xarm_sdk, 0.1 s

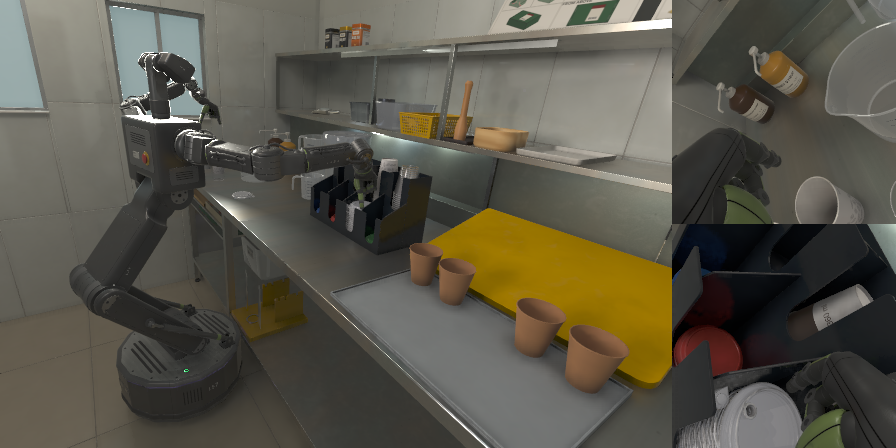R 427 -632 133, 8 -14 -99, 85 53 0, 62, tips 14 -5 124, 15 99 125, 6 44 68, -10 41 60, -22 41 54. L 487 450 297, 3 17 -99, -100 9 -1, 69, tips 15 12 123, 15 -101 125, 6 -43 74, -9 -41 66, -21 -39 59. Base. Camera -588 -1341 512, 72 59 -36, 65 -76 6
right.set_servo_cartesian([427.1, -632.2, 133.1, -179.8, 9.1, 122.2])
right.set_gripper_position(548)
right.move_thumb(14.5, -5.3, 124.4)
right.move_index(14.9, 99.0, 125.2)
right.move_middle(6.3, 44.0, 67.6)
right.move_ring(-10.2, 41.5, 59.9)
right.move_little(-21.9, 40.5, 54.4)
left.set_servo_cartesian([486.9, 449.6, 297.4, -179.4, 9.9, -95.1])
left.set_gripper_position(610)
left.move_thumb(15.2, 11.8, 123.1)
left.move_index(15.1, -100.8, 125.2)
left.move_middle(6.0, -43.4, 73.9)
left.move_ring(-9.4, -40.6, 65.7)
left.move_little(-21.3, -38.9, 59.2)
base.move(0.0, 0.0, 0.0)

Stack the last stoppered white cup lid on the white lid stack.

right.set_servo_cartesian([427.2, -632.1, 133.0, -179.8, 9.1, 122.2])
right.set_gripper_position(553)
right.move_thumb(14.6, -5.9, 124.4)
right.move_index(15.0, 99.2, 125.2)
right.move_middle(6.3, 44.5, 72.0)
right.move_ring(-10.2, 41.5, 61.9)
right.move_little(-21.9, 40.5, 56.4)
left.set_servo_cartesian([486.9, 449.6, 297.4, -179.4, 9.8, -95.1])
left.set_gripper_position(611)
left.move_thumb(15.1, 12.0, 123.5)
left.move_index(15.0, -105.0, 123.5)
left.move_middle(6.0, -43.7, 73.7)
left.move_ring(-9.5, -39.8, 65.2)
left.move_little(-20.7, -39.1, 58.7)
